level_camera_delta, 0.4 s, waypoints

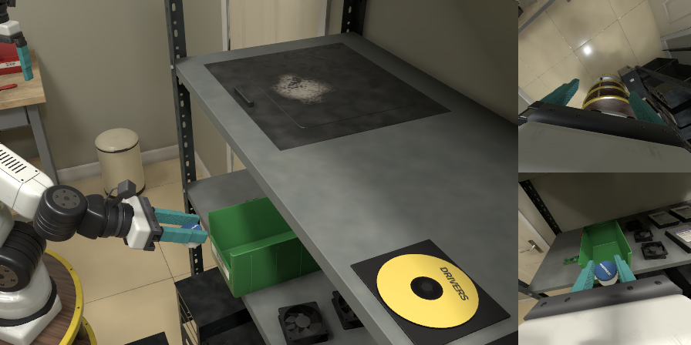R -122 668 785, 82 44 36, 40 0 -92, 43. L -690 582 1351, 0 100 0, 93 0 -36, 110. Camera 1904, 0 56 83, 100 0 0

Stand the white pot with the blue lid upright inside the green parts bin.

R635532561500499500492 L500500500500500500500
